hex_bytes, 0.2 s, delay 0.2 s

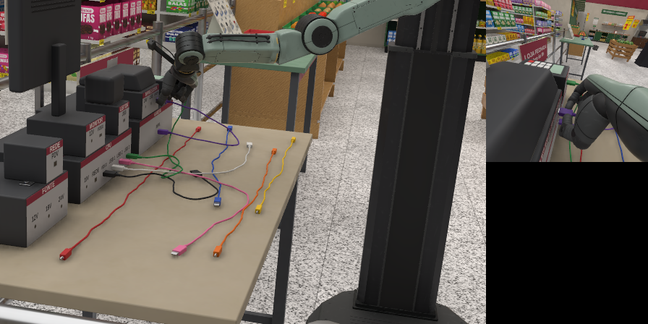R -197 452 2067, -43 88 19, 31 -5 95, 2, tips 21 41 128, 25 69 131, 8 55 75, -14 52 67. Base. Camera 574, 2 28 96, 100 -7 0

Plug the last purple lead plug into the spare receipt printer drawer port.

8197FB809800800800FFA800800800800800800800800800800800800800800800
